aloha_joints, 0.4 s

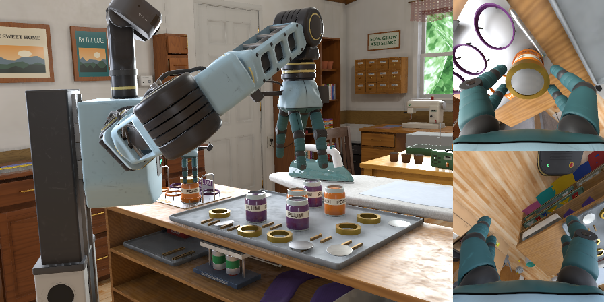R joints 129 76 -97 114 -68 113 132, 368 -330 315, 0 0 -100, 0 100 0, 112, tips 19 -66 131, 19 66 131, -19 66 131, -19 -66 131. L joints 96 120 -97 102 87 -88 66, 241 609 102, 0 0 -100, -11 -99 0, 66, tips 19 41 131, 19 -41 131, -19 -44 131, -19 42 131. Torso joints 702. Base. Camera 112 -1116 445, 15 98 -14, 99 -16 -4
[1.668, 2.091, -1.701, 1.776, 1.512, -1.535, 1.151, 0.59, 0.019, 0.041, 0.131, 0.019, -0.041, 0.131, -0.019, -0.044, 0.131, -0.019, 0.042, 0.131, 2.249, 1.328, -1.701, 1.993, -1.188, 1.977, 2.305, 1.00, 0.019, -0.066, 0.131, 0.019, 0.066, 0.131, -0.019, 0.066, 0.131, -0.019, -0.066, 0.131, 0.702, 0.000, 0.000, 0.000]

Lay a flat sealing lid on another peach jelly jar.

[1.688, 2.076, -1.575, 1.920, 1.549, -1.682, 1.073, 0.58, 0.018, 0.041, 0.131, 0.019, -0.040, 0.131, -0.019, -0.041, 0.131, -0.019, 0.041, 0.131, 2.251, 1.326, -1.700, 1.988, -1.186, 1.981, 2.304, 1.00, 0.019, -0.066, 0.131, 0.019, 0.066, 0.131, -0.019, 0.066, 0.131, -0.019, -0.066, 0.131, 0.700, 0.000, 0.000, 0.000]
